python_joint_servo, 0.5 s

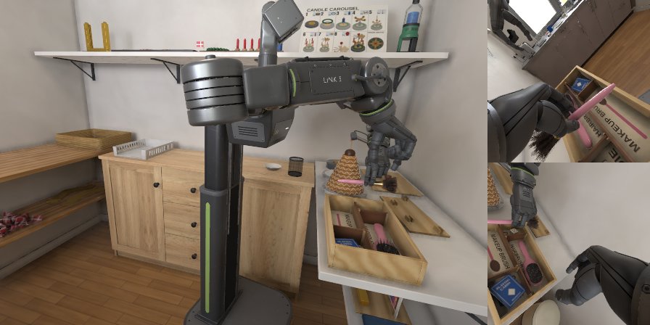R joints 93 77 -83 130 84 -62 22, 436 -224 281, -1 1 -100, 83 56 0, 21, tips 12 16 104, 12 62 105, 5 37 62, -8 34 55, -18 33 50. L joints 103 35 -119 114 105 -31 -20, 423 16 165, 0 0 -100, -6 100 0, 9, tips 13 -27 105, 20 -49 106, 5 -49 105, -9 -36 47, -18 -35 43. Torso joints 772. Base. Camera 377 -831 422, -41 87 -27, 90 44 4
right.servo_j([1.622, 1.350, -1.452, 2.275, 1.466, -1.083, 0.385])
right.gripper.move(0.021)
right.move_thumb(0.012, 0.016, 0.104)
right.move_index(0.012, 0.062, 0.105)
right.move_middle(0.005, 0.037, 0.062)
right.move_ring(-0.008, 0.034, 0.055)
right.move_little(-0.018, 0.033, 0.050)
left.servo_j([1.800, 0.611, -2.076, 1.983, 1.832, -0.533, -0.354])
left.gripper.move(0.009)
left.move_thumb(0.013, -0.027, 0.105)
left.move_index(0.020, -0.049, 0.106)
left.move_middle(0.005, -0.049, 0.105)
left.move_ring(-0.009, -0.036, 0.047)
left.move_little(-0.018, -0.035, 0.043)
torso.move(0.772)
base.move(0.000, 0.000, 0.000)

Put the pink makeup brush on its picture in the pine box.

right.servo_j([1.622, 1.352, -1.453, 2.275, 1.466, -1.082, 0.384])
right.move_thumb(0.012, 0.016, 0.105)
right.move_ring(-0.008, 0.034, 0.056)
right.move_little(-0.018, 0.033, 0.049)
left.servo_j([1.595, 0.533, -1.883, 1.806, 2.117, -0.882, -1.086])
left.gripper.move(0.000)
left.move_thumb(0.014, -0.039, 0.101)
left.move_index(0.018, -0.042, 0.103)
left.move_middle(0.005, -0.043, 0.102)
